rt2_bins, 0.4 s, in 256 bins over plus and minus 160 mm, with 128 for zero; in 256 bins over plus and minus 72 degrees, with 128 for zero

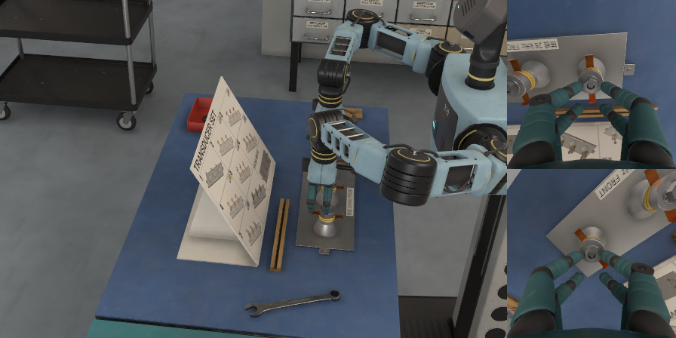R 383 -124 85, 0 0 -100, 70 72 0, 24, tips 18 -20 131, 19 20 131, -19 20 131, -19 -20 131. L 414 127 85, 0 0 -100, 16 99 0, 24, tips 19 20 131, 19 -20 131, -19 -20 131, -19 20 131. Base. Camera 565 1517 1164, 1 -82 -58, -100 -2 2

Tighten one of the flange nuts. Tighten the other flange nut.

0 128 128 128 128 128 128 225 128 132 128 128 123 128 128 124 128 128 131 128 128 128 128 128 128 127 221 128 124 128 128 132 128 128 132 128 128 125 128 128 128 128
